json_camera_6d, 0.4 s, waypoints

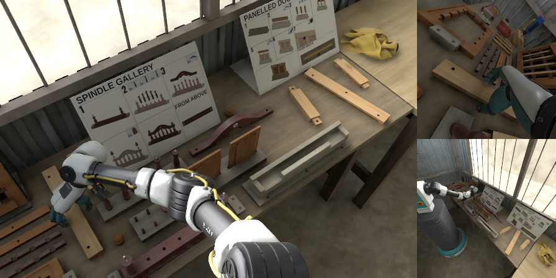R -384 220 1081, 0 58 82, -81 48 -34, 60, tips 15 9 125, 24 84 125, 6 84 125, -10 40 66, -21 39 60. Base. Camera 1051, 0 -58 -82
{"arm": {"position": [-0.384, 0.220, 1.081], "rotation": [0.584, 0.663, -0.469, -0.812, 0.477, -0.336], "gripper": 0.060, "thumb": [0.015, 0.009, 0.125], "index": [0.024, 0.084, 0.125], "middle": [0.006, 0.084, 0.125], "ring": [-0.010, 0.040, 0.066], "little": [-0.021, 0.039, 0.060]}, "base": [0.000, 0.000, 0.000]}

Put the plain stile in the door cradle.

{"arm": {"position": [-0.384, 0.226, 1.089], "rotation": [0.584, 0.664, -0.466, -0.812, 0.477, -0.337], "gripper": 0.060, "thumb": [0.015, 0.009, 0.125], "index": [0.024, 0.084, 0.125], "middle": [0.006, 0.084, 0.126], "ring": [-0.010, 0.040, 0.066], "little": [-0.021, 0.039, 0.060]}, "base": [0.000, 0.000, 0.000]}
